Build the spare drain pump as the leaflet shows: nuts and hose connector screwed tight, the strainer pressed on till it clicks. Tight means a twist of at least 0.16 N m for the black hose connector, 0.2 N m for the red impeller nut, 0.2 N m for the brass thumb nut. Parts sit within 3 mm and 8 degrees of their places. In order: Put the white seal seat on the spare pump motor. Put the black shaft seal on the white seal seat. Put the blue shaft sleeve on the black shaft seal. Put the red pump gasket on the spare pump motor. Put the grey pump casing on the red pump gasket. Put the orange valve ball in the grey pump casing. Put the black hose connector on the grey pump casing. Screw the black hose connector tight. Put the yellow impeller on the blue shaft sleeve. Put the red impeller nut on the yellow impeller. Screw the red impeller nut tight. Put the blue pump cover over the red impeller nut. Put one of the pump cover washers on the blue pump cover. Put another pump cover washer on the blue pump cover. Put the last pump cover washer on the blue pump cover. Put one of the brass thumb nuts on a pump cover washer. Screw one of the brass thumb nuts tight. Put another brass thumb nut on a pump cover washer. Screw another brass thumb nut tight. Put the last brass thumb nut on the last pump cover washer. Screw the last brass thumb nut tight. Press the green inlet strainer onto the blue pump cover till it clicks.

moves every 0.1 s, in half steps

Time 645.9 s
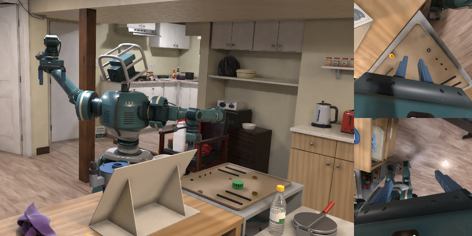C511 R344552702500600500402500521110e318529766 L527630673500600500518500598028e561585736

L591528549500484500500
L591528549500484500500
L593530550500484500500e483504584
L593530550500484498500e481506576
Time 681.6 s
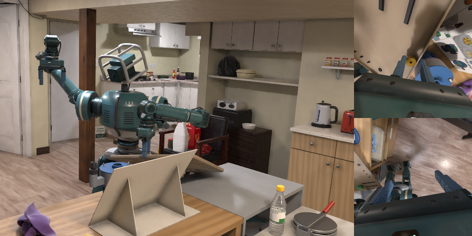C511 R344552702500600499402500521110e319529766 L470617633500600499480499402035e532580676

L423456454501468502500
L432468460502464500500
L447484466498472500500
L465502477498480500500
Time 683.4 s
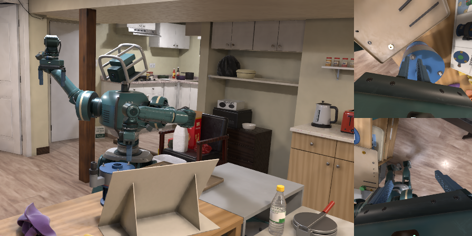C511 R344552702500600499402500521110e319529766 L455620624501600500506500400020e516578666

L540496522500524502500
L557522535500536500500
L572546543500544500500
L575558546502548500500
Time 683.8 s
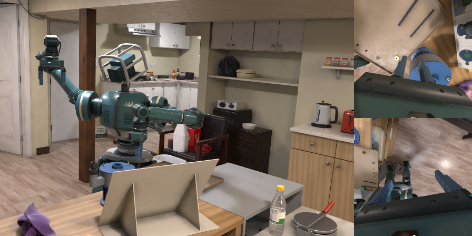C511 R344552702500600499402500521110e319529766 L466624631500600499482499402033e527581673

L577564546502550500500
L575568546500550500500
L570574542500548500500
L559580537500540500500
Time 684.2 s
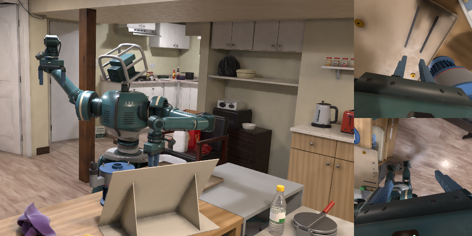C511 R344552702500600499402500521110e318529766 L482639641499600500448500415033e542587686

L537580524500524500500
L520576511
L505560503
L502542500
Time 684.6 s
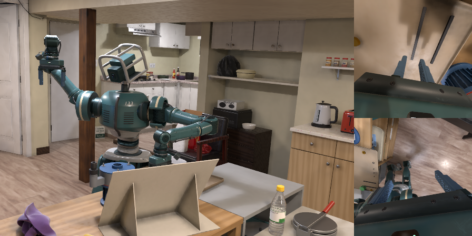C511 R344552702500600499402500521110e318529766 L488654644499600500439500421033e546591691

L500528500
L500518500
L498510500
hold
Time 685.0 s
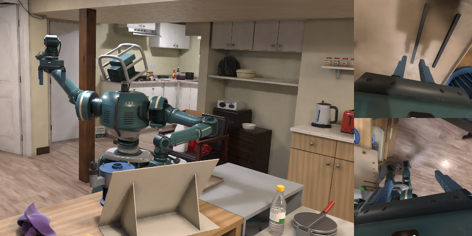C511 R344552702500600499402500521110e319529766 L488659644500600500439500421033e546593691

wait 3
L500500500
L500504500
L500508500
L500510500
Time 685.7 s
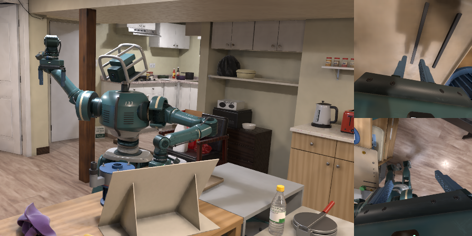C511 R344552702500600499402500521110e319529766 L488660644500600500439500421033e545593691

L500510500
L500510500
L500510500
L500512500
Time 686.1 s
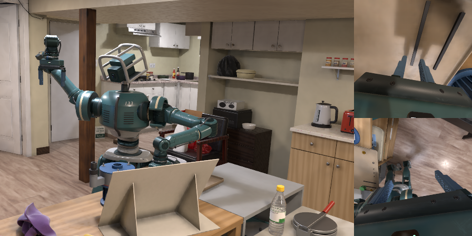C511 R344552702500600499402500521110e319529766 L488662644500600500439500421033e545594691

L500512500e499496498
L500510500
L500510500
L500512500
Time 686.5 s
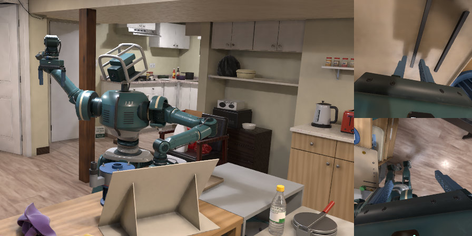C511 R344552702500600499402500521110e318528766 L488664644500600500439500421033e545593690

L500510500
L500500500
hold
hold
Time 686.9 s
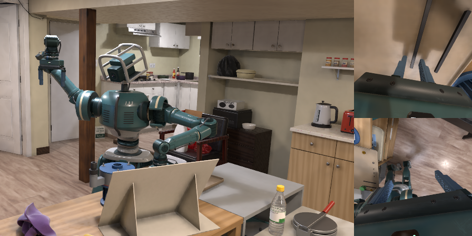C511 R344552702500600499402500521110e318528766 L488665644500600500439500421033e545594690

hold
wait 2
L500498500
L500498500500500500468
L500498500
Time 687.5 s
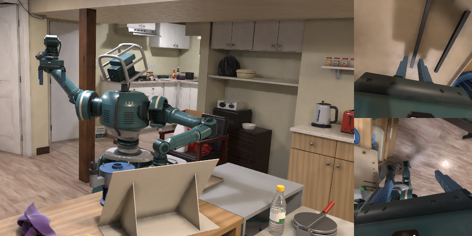C511 R344552702500600499402500521110e318528766 L488664644500600500439500421022e545593690

hold
hold
hold
hold
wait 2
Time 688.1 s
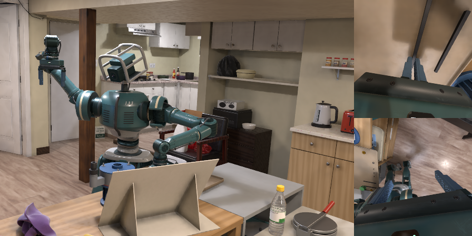C511 R344552702500600499402500521110e318528766 L488664644500600500439500421008e545593690

L512500511
L524500520
L531500526
L530500528
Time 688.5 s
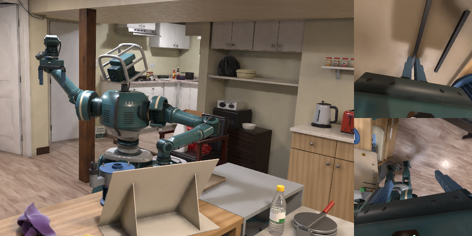C511 R344552702500600499402500521110e318528766 L492664648499600500439499421008e548593694

L530500528
L530500528
L531500526
L531500526
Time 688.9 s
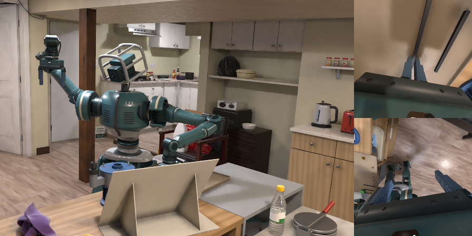C511 R344552702500600499402500521110e318528766 L499664654499600500439499421008e553591702

L530500528
L530500528
L529500526
L529500526
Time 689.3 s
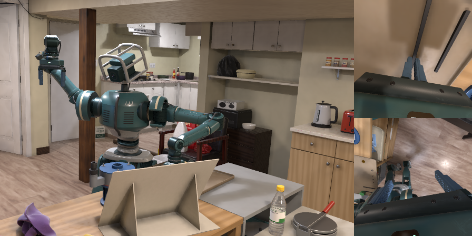C511 R344552702500600499402500521110e318528766 L505664660499600500439499421008e556589710

L531500526
L531500526
L530500528
L530500528
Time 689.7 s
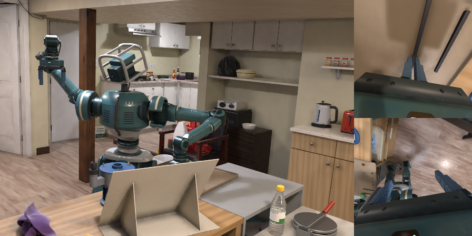C511 R344552702500600499402500521110e318528766 L511664665499600500439499421008e559586718

L531500526
L529500526
L525500523
L520500517
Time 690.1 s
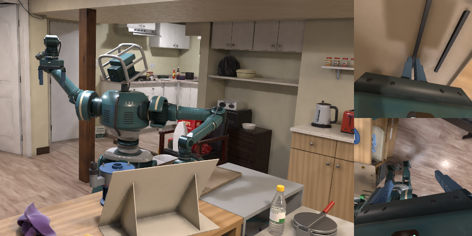C511 R344552702500600499402500521110e318528766 L517664670499600500439499421008e560584726

L512500509
hold
L500500500
hold
L502500499
L518500494
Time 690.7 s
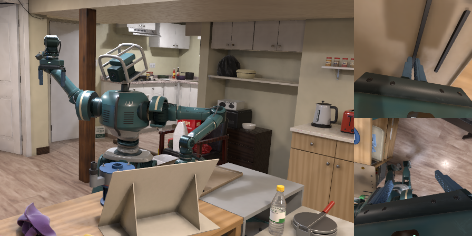C511 R344552702500600499402500521110e318528766 L518664671499600500439500421008e560583727

L536500486500502500500
L548500483500504500500
L548500481
L550500482499504498500
